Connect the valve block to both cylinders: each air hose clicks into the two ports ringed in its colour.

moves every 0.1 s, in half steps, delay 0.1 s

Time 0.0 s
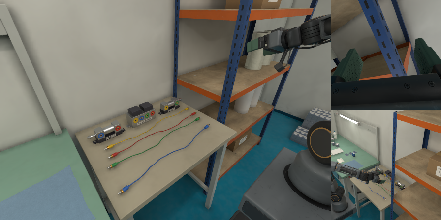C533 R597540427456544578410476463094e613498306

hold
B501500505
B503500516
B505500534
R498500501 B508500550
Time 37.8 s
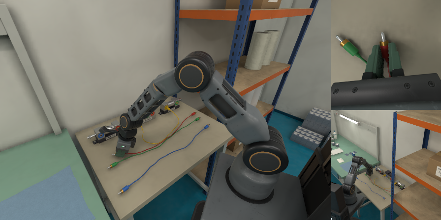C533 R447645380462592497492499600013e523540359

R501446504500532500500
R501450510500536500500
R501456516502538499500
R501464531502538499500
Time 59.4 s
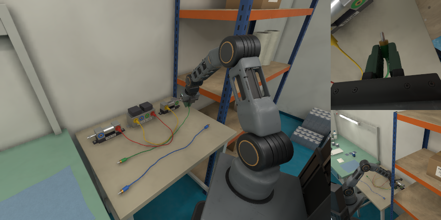C533 R532630466488593535595500532013e560533384

R479520521500462500500
R481524520500464500500
R484522517501468502500
R490514509501480502500
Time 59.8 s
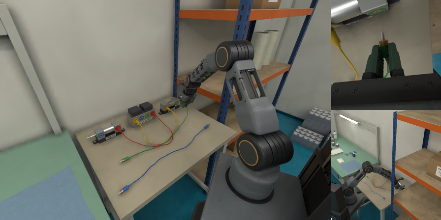C533 R528634471480593530583500556013e559539390

R497504503500492500500
hold
hold
R493502513501500502500
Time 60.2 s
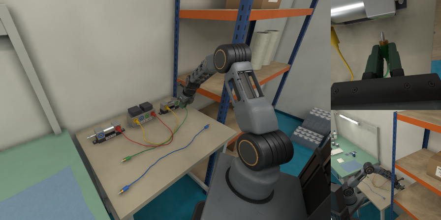C533 R527636472477593528577500563013e559541392

R489502524503502501500
R487504527503502501500
R488500521
R488500516
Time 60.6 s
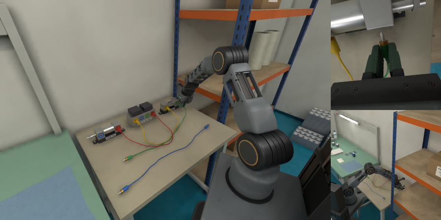C533 R525636476477593530578500563013e558543394

R489500518
R485498519
R480498525
R482498522
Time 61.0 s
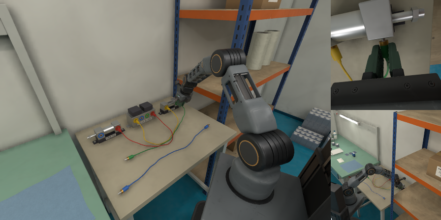C533 R523636478477593529578500563013e557546396

R482498524
R482498524
R481498527
hold
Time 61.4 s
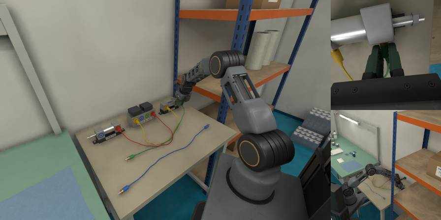C533 R522636479478594527578500563013e556547397

R482496524
hold
hold
R488498516
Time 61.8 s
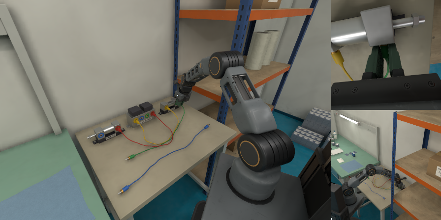C533 R522636480478594526578501563013e556548397

R495500506
R501500502
R501500497
hold
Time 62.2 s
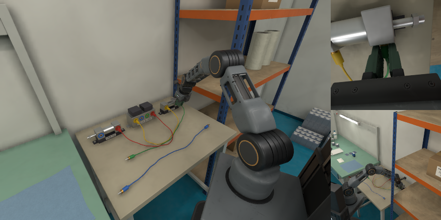C533 R522636480477593529578500563013e556546396

R501500497
hold
hold
R501500497500500500515
hold
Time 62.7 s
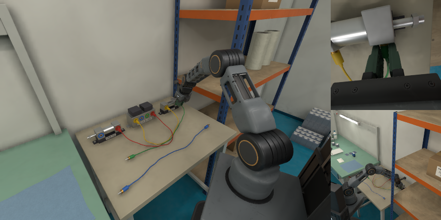C533 R522636480476592530578500563013e557546396

hold
hold
hold
hold
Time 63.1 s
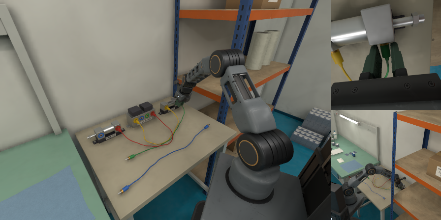C533 R522636479476593530578500563024e557546396

hold
hold
R501478491500490500500
R502456480500480500500
R492448461500472500500
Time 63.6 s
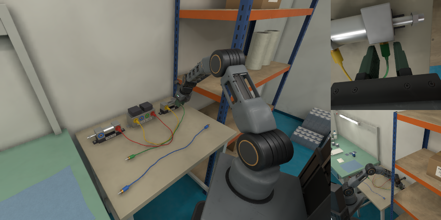C533 R523635479476593529576500564028e557545395

R475460441498468501500
R457476421498464501500
R448488411500462500500
R442496407500462500500
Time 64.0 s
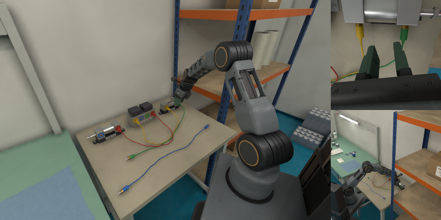C533 R518626467470593523560500580028e558537388

R442498407500462500500
R442498407498464501500
R442498407498464501500
R442500407498462501500
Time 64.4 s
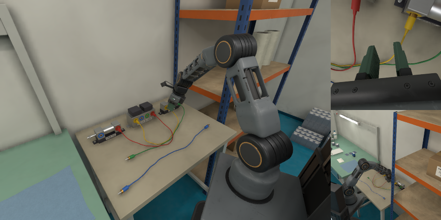C533 R506626448465593515537499593028e555531379

R444502406500462500500
R445506408500464500500
R445506408498464501500
R445508408498462501500
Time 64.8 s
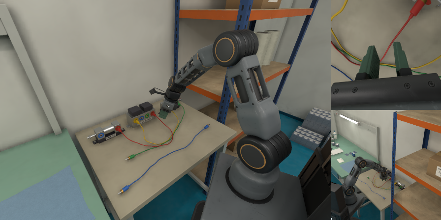C533 R495626428463593505511499599028e552528371

R445510408498462501500
R446512408500464500500
R447514410500464500500
R446514408499464503500
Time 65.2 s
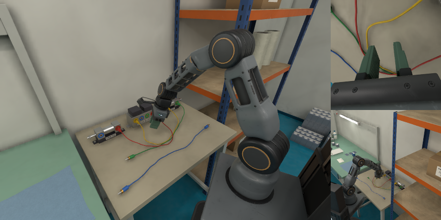C533 R483628409463593495484500599028e547527366

R445516408498464501500
R445516410500464500500
R448516413500464500500
R459514429498470501500
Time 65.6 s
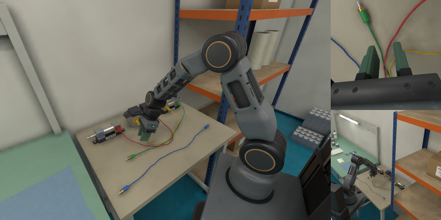C533 R472632390466593485459500591028e541528361

R469510447498478501500
R483504472
R493500490500496500500
hold
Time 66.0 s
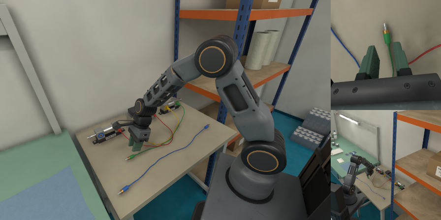C533 R465634378469593480445500583028e536530359

hold
R496516499
R491530499499500503500
R487542498499498503500
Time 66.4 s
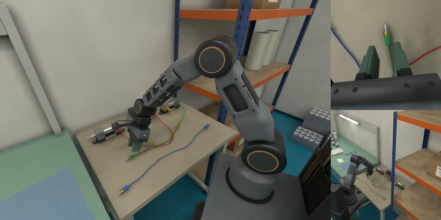C533 R465635377469593480444500583028e535531359

R487542498
R493538498
R497530499
R500520500
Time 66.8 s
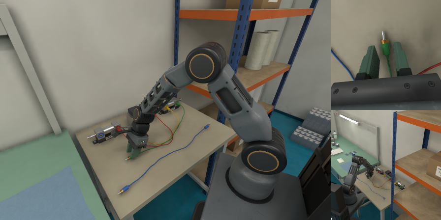C533 R462643377469592479444500583028e530535361

R500512500
hold
hold
R500504500500500500472
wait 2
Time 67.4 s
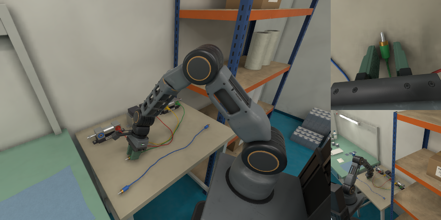C533 R462646377468592479444499583028e528537362

hold
hold
hold
hold
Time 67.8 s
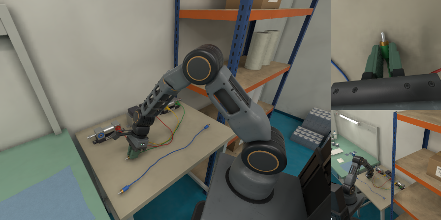C533 R462646377468592479444499583014e528537362

hold
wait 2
R502482499499506498500
R500460500499514498500
R499442504500524500500
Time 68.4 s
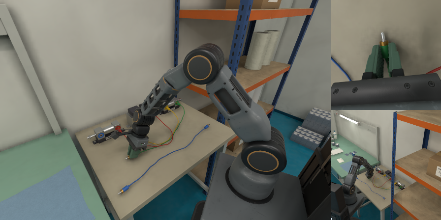C533 R462644377468593480446500584013e529536361

R502442508500532500500
R505448517500536500500
R511460528500536500500
R517474543500536500500
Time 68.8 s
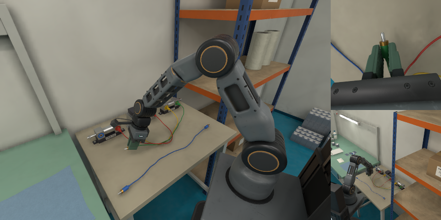C533 R463632379464592488467500594013e536530358

R523486554499536498500
R525492561499536498500
R526494563500536500500
R527494561500536500500
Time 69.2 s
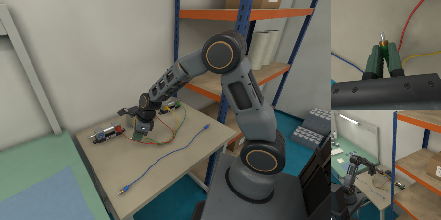C533 R468629391462592497492500600013e540527359

R527496561502536499500
R526498563502538499500
R528498563500538500500
R528500563500536500500
